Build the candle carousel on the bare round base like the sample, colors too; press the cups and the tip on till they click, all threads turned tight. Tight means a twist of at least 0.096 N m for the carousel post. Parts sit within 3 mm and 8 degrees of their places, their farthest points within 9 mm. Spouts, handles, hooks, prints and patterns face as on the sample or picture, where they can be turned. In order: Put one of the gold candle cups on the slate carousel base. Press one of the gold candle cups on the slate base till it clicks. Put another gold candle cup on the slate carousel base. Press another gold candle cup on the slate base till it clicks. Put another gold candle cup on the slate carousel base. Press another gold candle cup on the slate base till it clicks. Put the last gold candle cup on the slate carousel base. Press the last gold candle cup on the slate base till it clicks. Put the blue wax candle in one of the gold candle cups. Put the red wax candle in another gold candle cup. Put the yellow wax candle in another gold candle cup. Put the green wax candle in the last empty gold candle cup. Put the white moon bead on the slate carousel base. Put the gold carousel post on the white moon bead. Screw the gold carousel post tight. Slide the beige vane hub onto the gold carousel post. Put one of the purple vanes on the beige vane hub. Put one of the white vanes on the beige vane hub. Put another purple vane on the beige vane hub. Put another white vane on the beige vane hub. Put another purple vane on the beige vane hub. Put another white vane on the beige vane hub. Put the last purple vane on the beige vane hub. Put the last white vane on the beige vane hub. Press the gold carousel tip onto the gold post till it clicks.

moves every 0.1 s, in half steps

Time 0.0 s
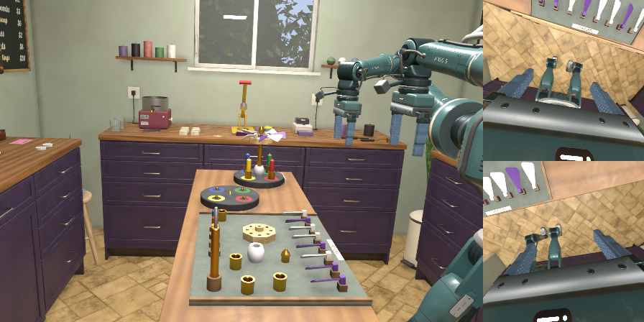C515 R583564567500600500494500600110e642502614 L599550480500600500493500600110e617508409

hold
B501499497
B505495491
B510489482
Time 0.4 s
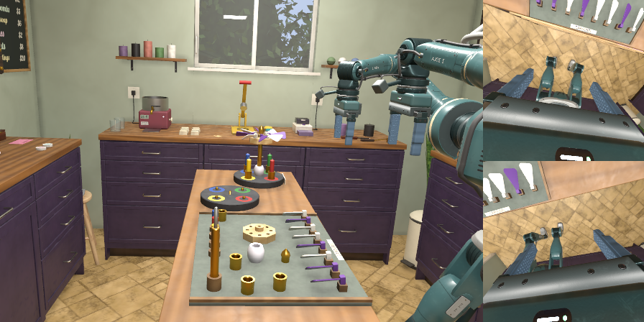C515 R584563569500600500496500600110e642502615 L597550482499600500495500600110e615508410

B515483472
B519478463
B522474456
B526470449
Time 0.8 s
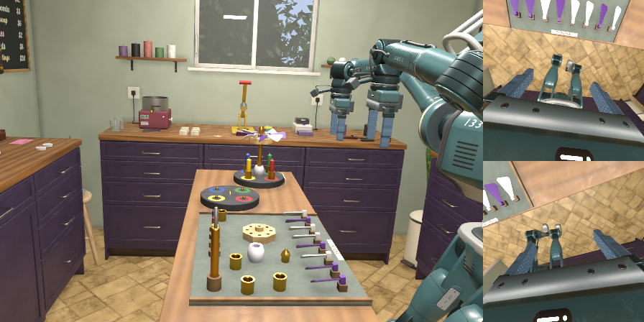C515 R583563590500600500507500600110e646502627 L587550502500600500506500600110e599508426

B529467443
B531464438
B532462435
B532460434
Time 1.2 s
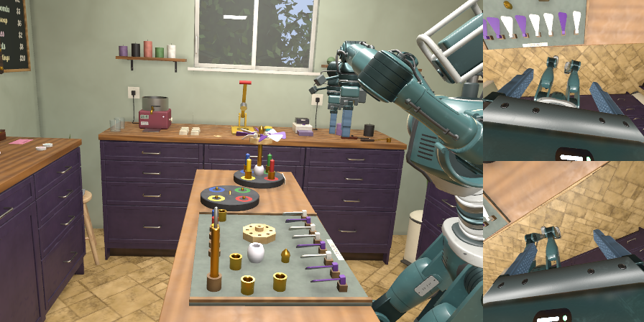C515 R587564622500600500526500597110e656502646 L575550535500600500525500597110e573508457

B533460434
B532461434
B531462436
B530464440
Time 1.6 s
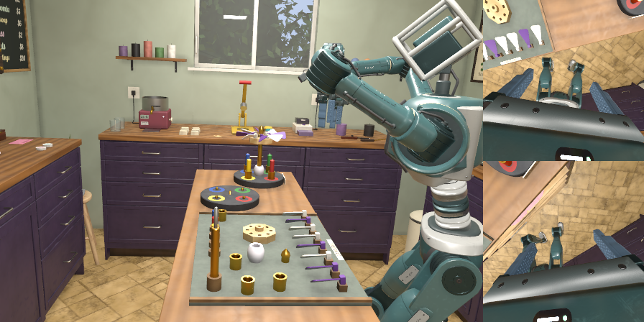C515 R599564655500600500544500590110e671502665 L570550572500600500543500590110e553508496

B528468445
B524472451
B521476459
B517480467
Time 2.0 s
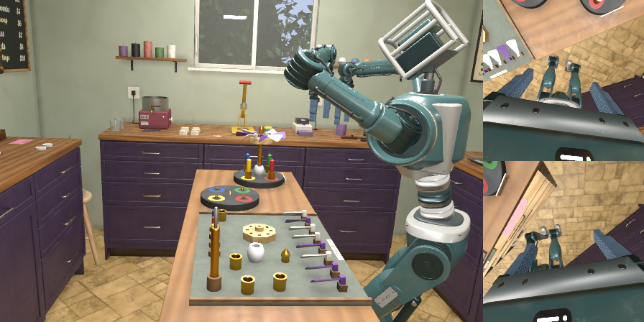C515 R610564676500600500556500583110e684502678 L570550598500600500555500584110e543508527

B513486475
B508491484
hold
hold
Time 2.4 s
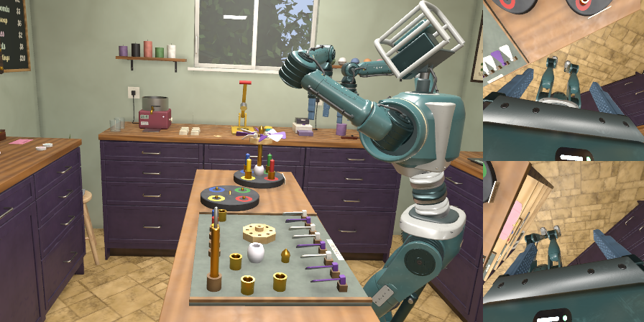C515 R614564682500600500559500581110e689502682 L571550606500600500558500581110e540508539

hold
hold
hold
L496506486500500500460
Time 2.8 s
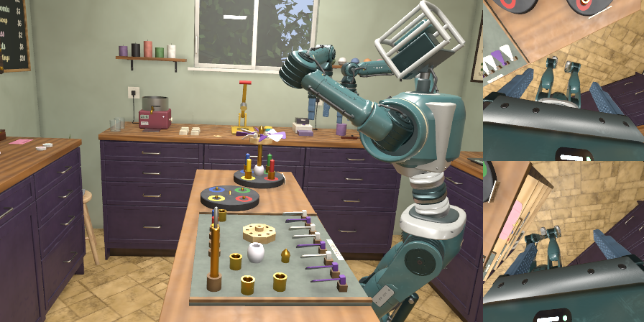C515 R614564682500600500559500581110e689502681 L571550605500600500558500581110e540508538

L490512466500500500460
L482520438500500500460
L476526416500500500460
L473532404500500500460
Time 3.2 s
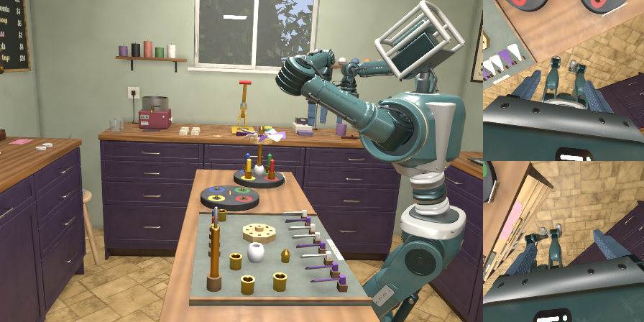C515 R614564682500600500559500581110e689502681 L567555591500600501558500581079e537513526

L470534400499500498465
L470534400e502542390
L469534399498502501500e512544388
L471534398e521552387
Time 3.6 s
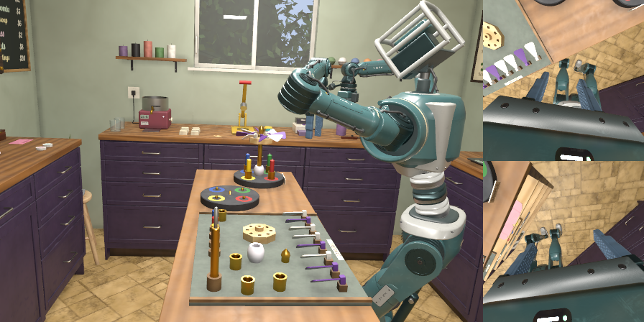C515 R614564682500600500559500581110e689502681 L561562569499600501559500581051e537522503

L472534399e531558388
L472534399
L469534399
L469532399
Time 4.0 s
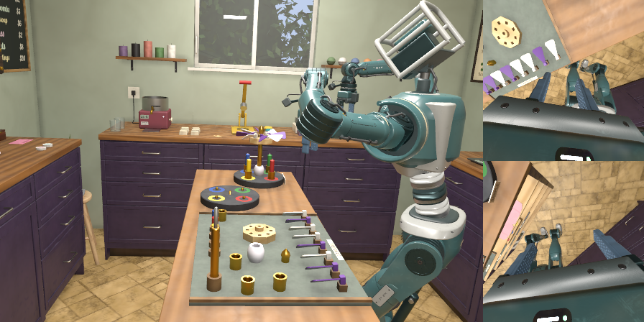C515 R614564682500600500559500581110e689502681 L556569550500600501559500581048e546535479

L469532399
L469534399
L471534398497502499500
L471534398
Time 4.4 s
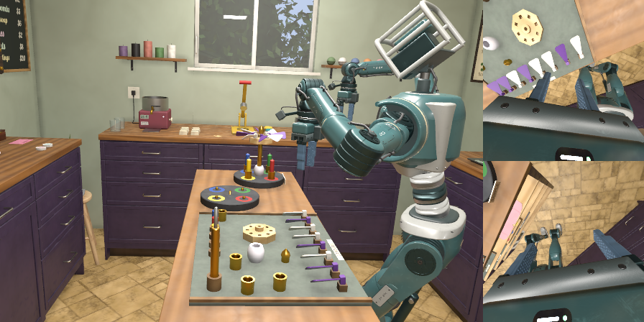C515 R614564682500600500559500581110e689502681 L549577526500600500559500580048e565549461

L469534399
L469536399500500500500e605514457
L469536399e602488467
L468534397e596470473
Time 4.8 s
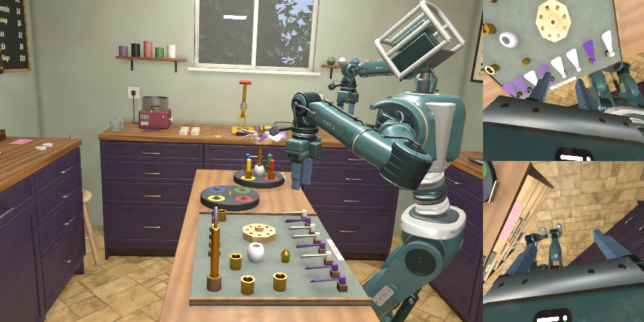C515 R614564682500600500559500581110e689502681 L544584508501600501559499580048e588553452

L468534397e581456482
L468534397498500501500e563460491
L468534397
L469534399
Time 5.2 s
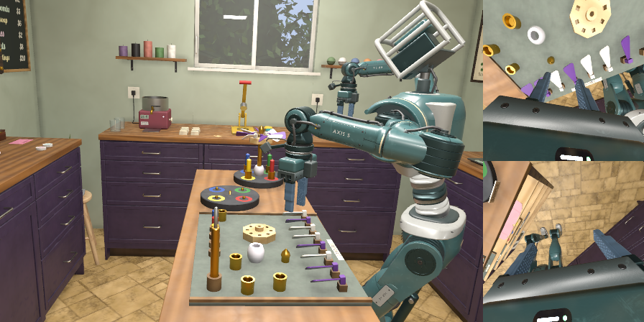C515 R614563682500600500559500581110e689502681 L537592483501600500559499580048e602546449

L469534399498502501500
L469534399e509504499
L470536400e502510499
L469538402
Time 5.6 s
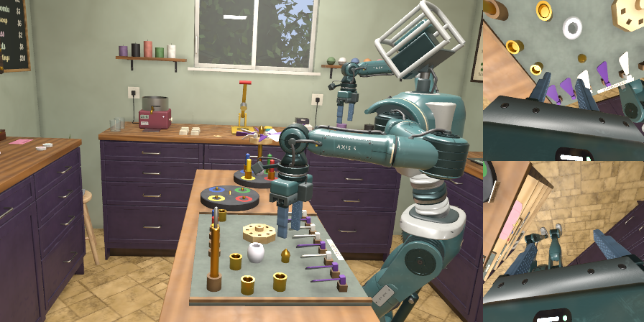C515 R614564682500600500559500581110e689502681 L531599462500600500560500580048e605546449

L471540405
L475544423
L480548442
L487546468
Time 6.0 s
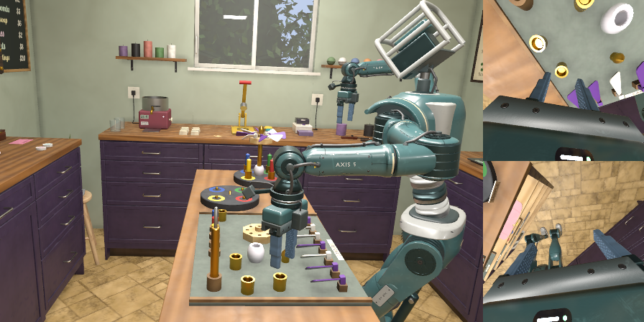C515 R614564682500600500559500581110e689502681 L527609446500600500560500580048e601547449

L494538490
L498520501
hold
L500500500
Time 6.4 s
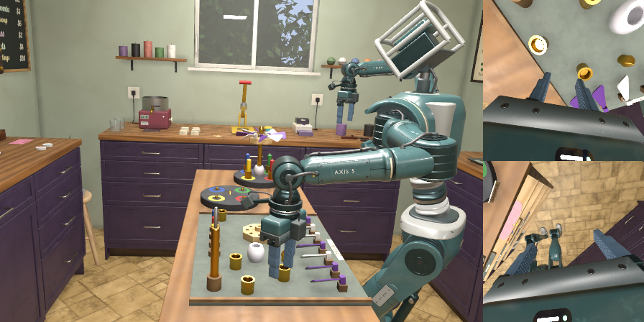C515 R614564682500600500559500581110e689502681 L526612446500600500560500580048e601548450

hold
hold
hold
L503500512500498500500
L508500524500494500500e504506500
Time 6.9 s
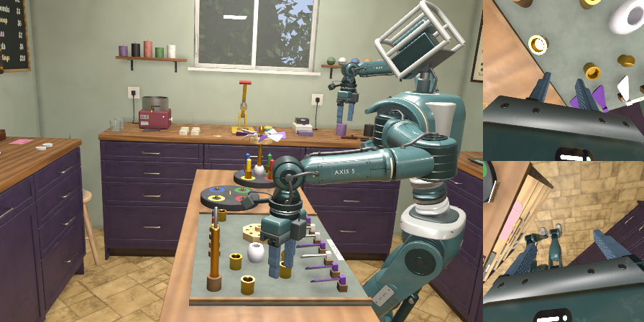C515 R614564682500600500559500581110e689502681 L527612447500600500560500580048e601548449

L513498539500490500500e509506499
L516498551500486500500e516502499
L515498547500488500500
L511500533500492500500
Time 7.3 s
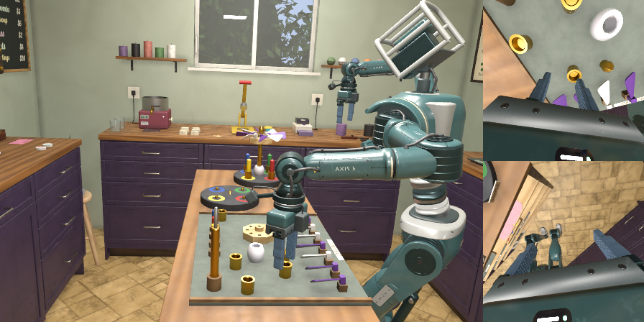C515 R614563682500600500559500581110e689502681 L529612456500600500553500585048e603548449

L505500516
hold
hold
hold
hold
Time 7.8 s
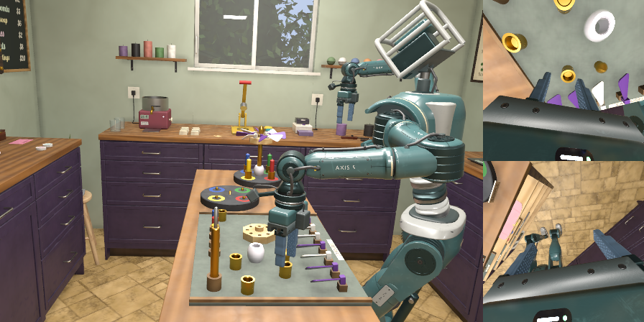C515 R614564682500600500559500581110e689502681 L530612458500600500551500586048e604548449

L500500504500508500500
L501502509500516500500
L503502512502520499500
L505500511502520499500
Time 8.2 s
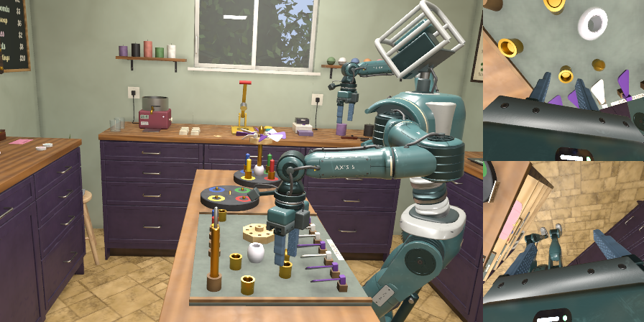C515 R614564682500600500559500581110e689502681 L530612460500600500559500581048e604548449

L503500505500514500500
L501500502
hold
hold
hold
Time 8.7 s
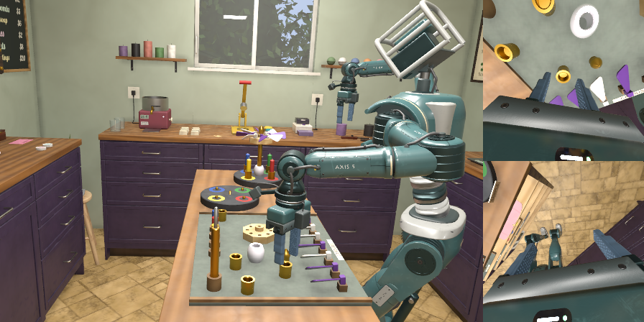C515 R614564682500600500559500581110e689502681 L531612460500600500564500577048e604548449

L500514500
L500526500
L500532500
L500530500e496508500
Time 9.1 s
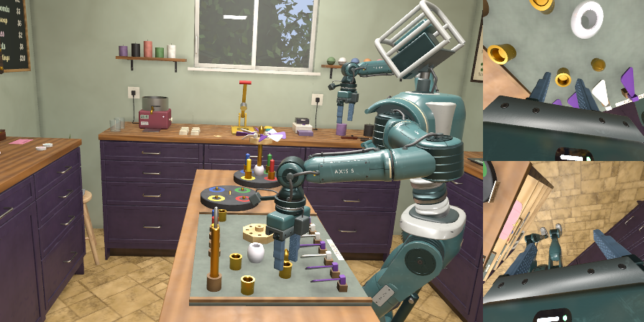C515 R614564682500600500559500581110e689502681 L531616461500600500564500577048e603548449

L500518500e496508500
L500506500e500504500
Le500500500
L500500500500500500460
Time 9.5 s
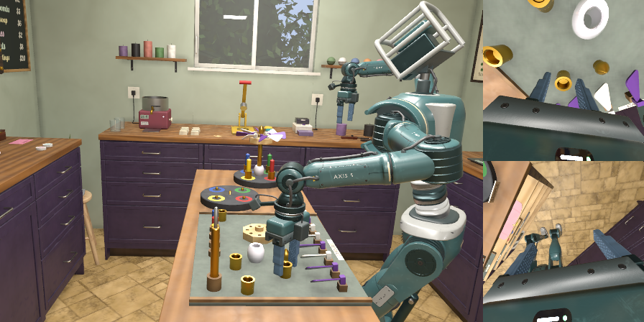C515 R614564682500600500559500581110e689503681 L531619460500600500564500577048e603549449

L500500500500500500460
L500500500500500500460
L500500500500500500464
hold
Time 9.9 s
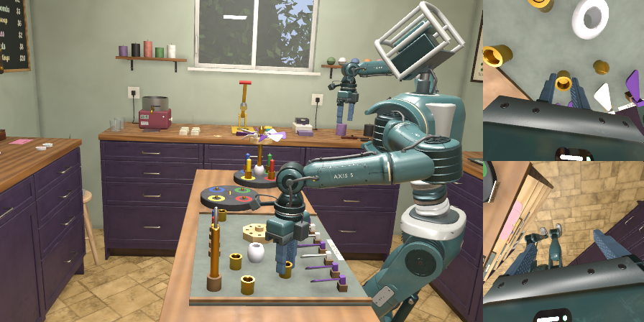C515 R614564682500600500559500581110e689503681 L531619460500600500564500577028e603549449

hold
L500496500
L501484502
L499468506
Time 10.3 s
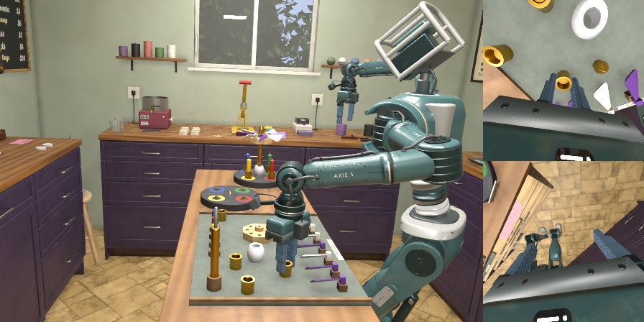C515 R614564682500600500559500581110e689503681 L531618461500600500564500577028e603549449

L492454524
L482450547
L475458573e459498502
L469472590e443502507
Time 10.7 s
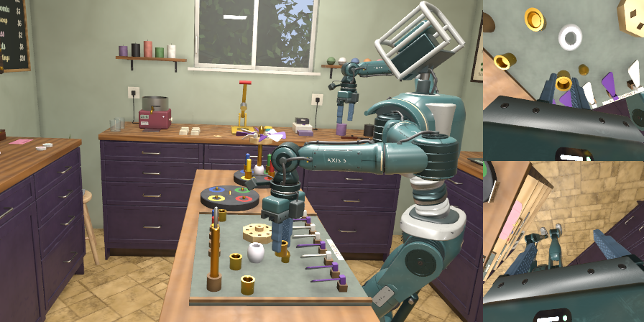C515 R614563682500600500559500581110e689503681 L528608470500600500564500577028e599547450

L466482600e434504511
L463490603e424500515
L463494603e420502522
L463494603
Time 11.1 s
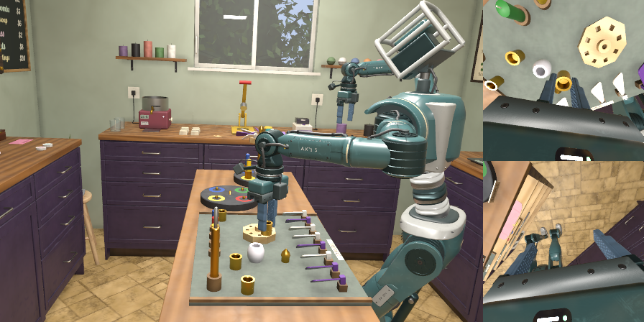C515 R614564682500600500559500581110e689502681 L520605491500600499564500577028e584548453

L463492603
L464494605
L466494604
L463494603
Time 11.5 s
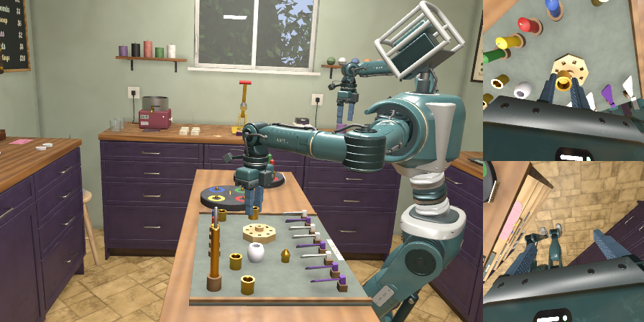C515 R614564682500600500559500581110e689502681 L513604510501600500564500577028e565547461

L463494603
L463494603
L465494602
Re498500501 L466492604e433492578
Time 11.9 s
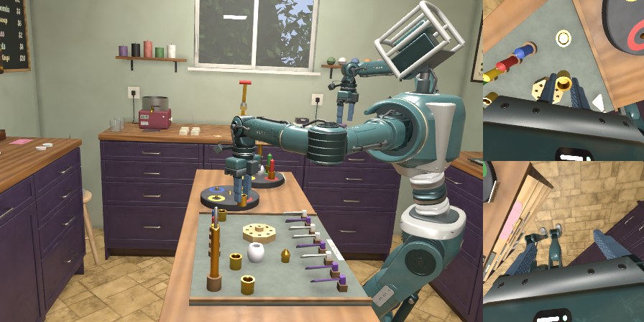C515 R614564682500600500559500581110e689502681 L505603532501600500564500577028e549548475

L464492605
L463492603
L465494602
L465494602
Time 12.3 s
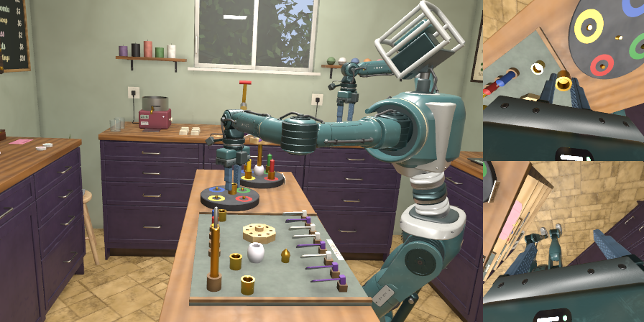C515 R614564682500600500559500581110e689502682 L497601557501600500564500577028e536546494

L463494603
L464494605
L463494603e479490613
L466496600
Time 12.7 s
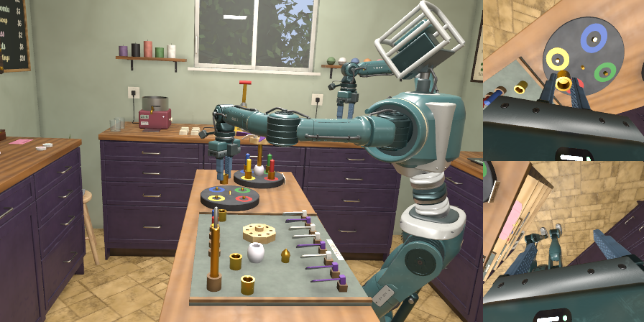C515 R614564682500600500559500581110e689502682 L490600576501600500564499577028e530546517

L468498588
L474506575
L480516555
L487526536
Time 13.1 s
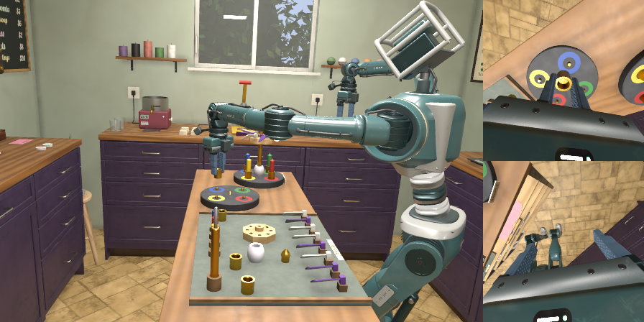C515 R614564682500600500559500581110e689502681 L483601595501600500564499577028e529547537

L492532517
L496530505
L499518498
hold
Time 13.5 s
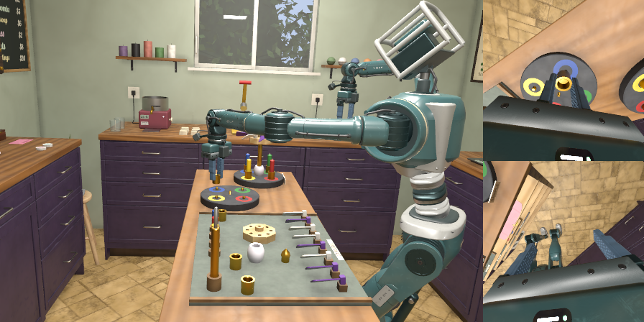C515 R614564682500600500559500581110e689502681 L482607598501600500564499577028e530550540

L500500500
hold
L500500500
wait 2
L502508503
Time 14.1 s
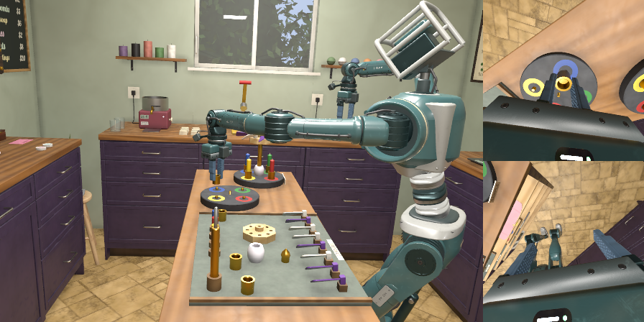C515 R614564682500600500559500581110e689502682 L482607598501600500564499577028e530550540

L504518507
L504524507
L502526503
L500528500
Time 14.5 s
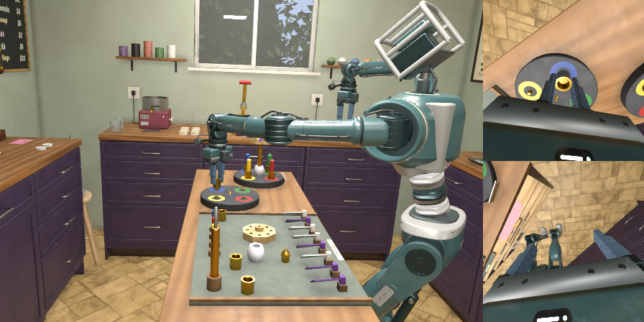C515 R614564682500600500559500581110e689502682 L483612599501600500564500577028e530552541

L500528500
L502526499
L502534499
hold
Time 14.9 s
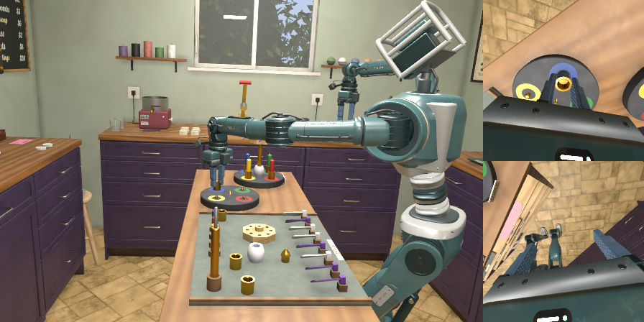C515 R615563681500600500559500581110e689502682 L483613599500600501564500577028e530553541

hold
L501522497
L502514499
L502506499
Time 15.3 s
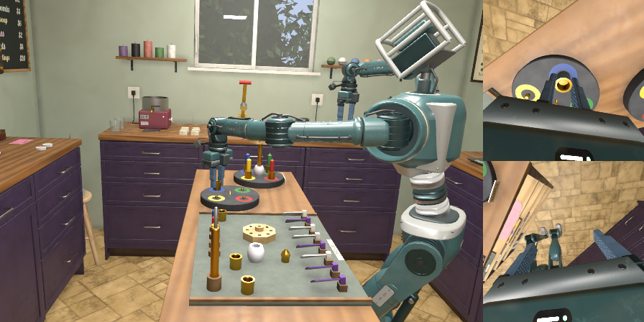C515 R614564682500600500559500581110e689503682 L483614599500600501564500577028e530553541

L502500499
L502498499
hold
hold
hold
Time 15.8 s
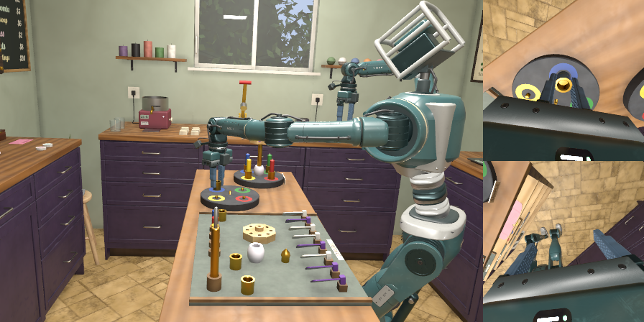C515 R614564682500600500559500581110e689502681 L483614599501600500564500577028e530553541

L500500500499500498510
hold
hold
hold
L499498498
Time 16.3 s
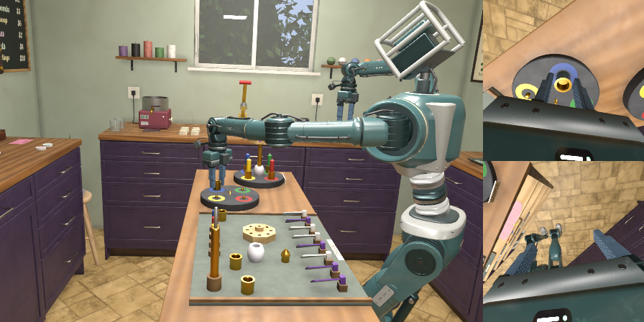C515 R614564682500600500559500581110e689502681 L483614599501600500564499577038e531553542

L500488500
L500476500e500482496
L500472500
L500474500
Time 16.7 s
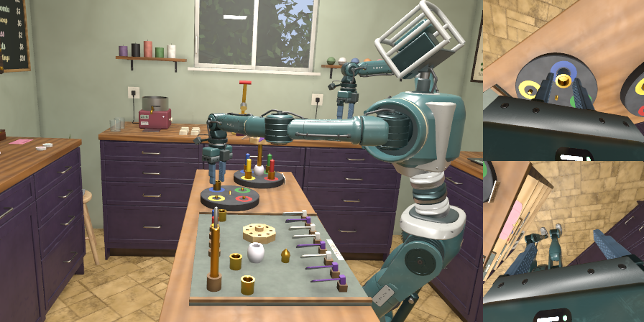C515 R614563682500600500559500581110e689502682 L483609599501600500564499577038e530550541

L500484500
hold
hold
L500502500500500500481
